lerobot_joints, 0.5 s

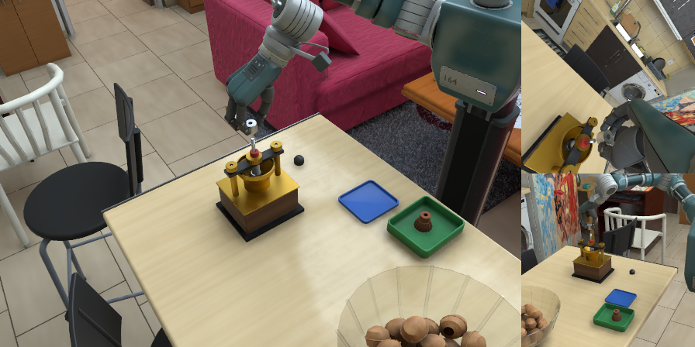R joints 119 48 -104 107 74 -84 62, 567 -180 249, -3 -15 -99, 99 -13 -1, 16, tips 15 32 124, 24 63 125, 5 64 125, -10 43 56, -22 41 51. Torso joints 680. Camera 1013 424 796, -45 -59 -67, -76 65 -7
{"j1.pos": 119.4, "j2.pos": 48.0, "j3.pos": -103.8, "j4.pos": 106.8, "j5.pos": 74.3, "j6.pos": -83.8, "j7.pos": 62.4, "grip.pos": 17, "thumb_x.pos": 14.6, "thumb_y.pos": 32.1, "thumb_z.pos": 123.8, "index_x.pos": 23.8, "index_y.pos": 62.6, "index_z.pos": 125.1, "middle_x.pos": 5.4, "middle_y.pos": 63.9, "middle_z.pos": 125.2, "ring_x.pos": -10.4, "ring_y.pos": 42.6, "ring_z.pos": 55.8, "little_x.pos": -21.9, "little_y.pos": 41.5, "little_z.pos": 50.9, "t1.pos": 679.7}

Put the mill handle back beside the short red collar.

{"j1.pos": 118.7, "j2.pos": 48.3, "j3.pos": -104.0, "j4.pos": 107.3, "j5.pos": 73.5, "j6.pos": -83.3, "j7.pos": 62.9, "grip.pos": 1, "thumb_x.pos": 16.3, "thumb_y.pos": 49.2, "thumb_z.pos": 117.8, "index_x.pos": 22.6, "index_y.pos": 54.9, "index_z.pos": 122.3, "middle_x.pos": 5.9, "middle_y.pos": 55.0, "middle_z.pos": 121.7, "ring_x.pos": -10.6, "ring_y.pos": 42.8, "ring_z.pos": 55.5, "little_x.pos": -21.2, "little_y.pos": 40.7, "little_z.pos": 51.5, "t1.pos": 679.8}
